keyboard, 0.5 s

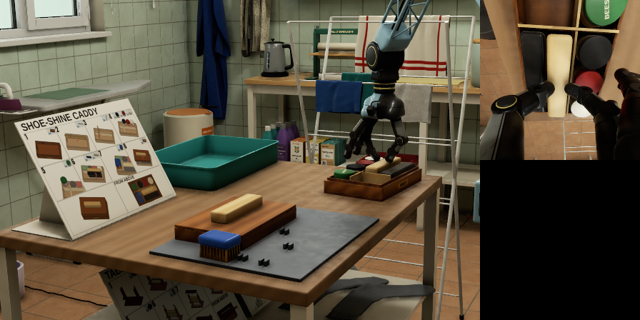R 393 459 2077, 0 100 0, -81 0 58, 15, tips 0 -21 176, 30 94 176, 0 18 178, -30 95 176. Base. Camera 1408, 0 22 98, 100 2 0

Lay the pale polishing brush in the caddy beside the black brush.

> f8 s1 x14 thumb 0 -1 0 index 0 2 -1 middle 0 1 1 ring 0 1 -1
